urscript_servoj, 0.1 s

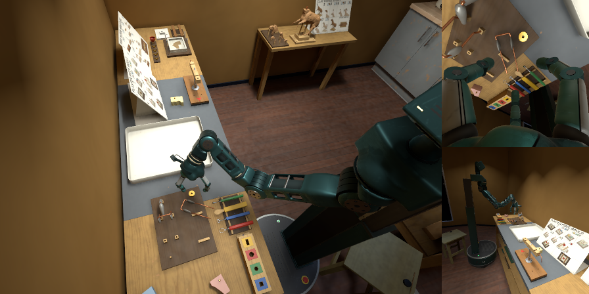R joints 44 42 87 39 -105 144, 491 -292 990, 0 12 -99, -97 -23 -2, 83, tips 0 -50 153, 43 25 153, -43 25 153. Torso joints 671. Base. Camera 562 124 1863, -22 -53 -82, -95 30 6
servoj([0.7727, 0.7400, 1.5252, 0.6763, -1.8356, 2.5088])
rq_move(111)
set_thumb([0.000, -0.050, 0.153])
set_index([0.043, 0.025, 0.153])
set_middle([-0.043, 0.025, 0.153])
set_torso([0.671])
set_base([0.000, 0.000, 0.0000])

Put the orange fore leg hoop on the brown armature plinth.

servoj([0.7111, 0.8566, 1.2847, 0.6418, -1.8372, 2.5180])
set_thumb([0.000, -0.051, 0.153])
set_index([0.044, 0.025, 0.153])
set_middle([-0.044, 0.025, 0.153])
set_base([0.000, 0.000, -0.0001])
